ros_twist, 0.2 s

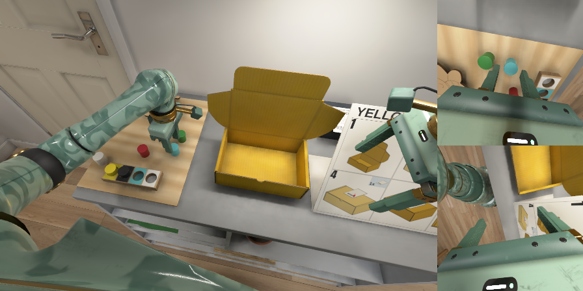R 388 -170 242, -4 25 -97, 99 16 0, 110. L 436 287 62, 0 2 -100, -100 -8 0, 44. Base. Head 20 54. Camera 133 25 568, 55 20 -81, 34 -94 0

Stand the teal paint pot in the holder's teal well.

right_twist: {linear: {x: 0.000, y: 0.000, z: 0.000}, angular: {x: 0.00, y: 0.00, z: 0.00}}
right_gripper: {position: 0.110}
left_twist: {linear: {x: -0.003, y: -0.004, z: -0.029}, angular: {x: -0.02, y: 0.00, z: 0.09}}
left_gripper: {position: 0.044}
cmd_vel: {linear: {x: 0.000, y: 0.000}, angular: {z: 0.00}}
head: {pan: 0.00, tilt: 0.00}
